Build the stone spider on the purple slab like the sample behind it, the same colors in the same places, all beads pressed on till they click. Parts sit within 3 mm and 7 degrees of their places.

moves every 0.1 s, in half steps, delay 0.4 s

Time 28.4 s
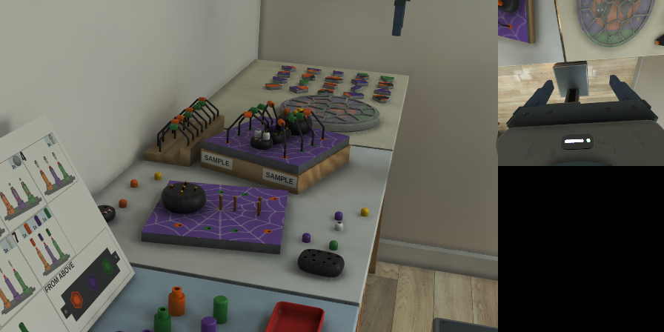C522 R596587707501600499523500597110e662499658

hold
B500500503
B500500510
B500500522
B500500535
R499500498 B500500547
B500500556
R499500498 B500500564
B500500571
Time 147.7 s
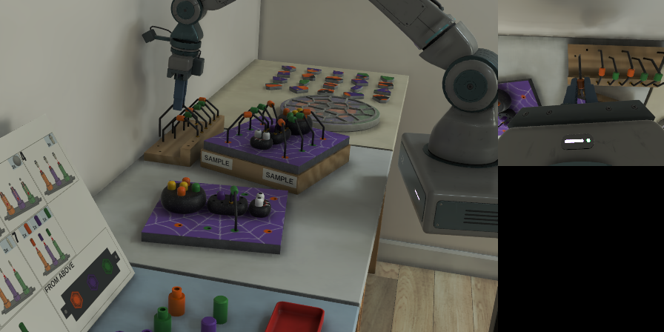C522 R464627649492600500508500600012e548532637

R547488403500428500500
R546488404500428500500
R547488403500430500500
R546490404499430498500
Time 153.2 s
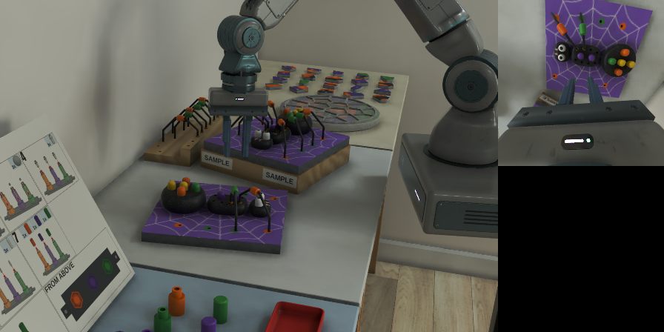C522 R498629584501600491400500492024e558519627

R456496599500568500500
R457496601500568500500
R458496603500568500500
R458496603500570500500
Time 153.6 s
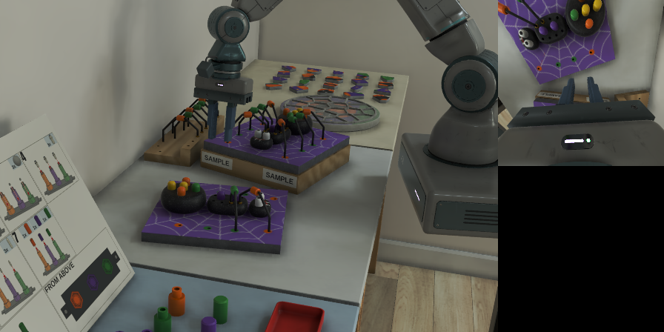C522 R489629605497600492408501539024e560520632

R458496603500570500500
R458496603500568500500
R459496600502568499500
R459496600503568501500
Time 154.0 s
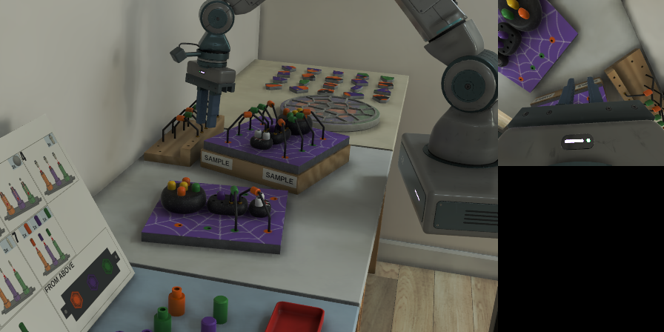C522 R480628625494600494436501577024e558522635

R462498594501564502500
R467502585501556502500
R476512564500542500500
R483524539500528500500
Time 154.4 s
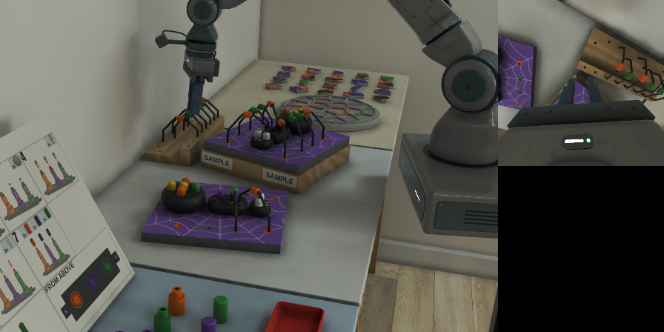C522 R472627645493600497479501598024e554527638

R492526518
R498520508
R499512503
R500508500
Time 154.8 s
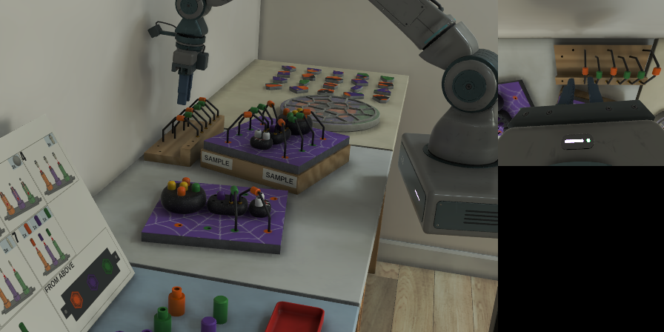C522 R465628662492600501518500598024e548535641

hold
hold
hold
R499512498500502500500
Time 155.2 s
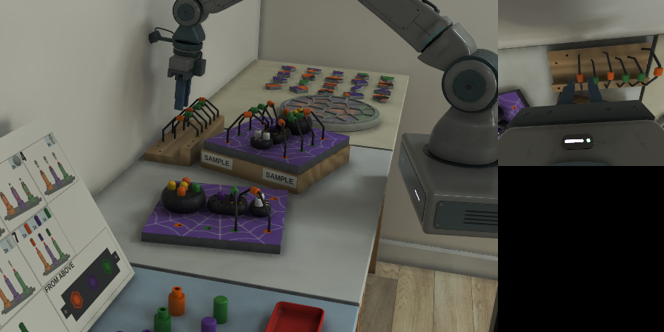C522 R464632664492600501524500597024e546538642

R498524496
R498534496500502500500
R499532498500502500500
R502524499
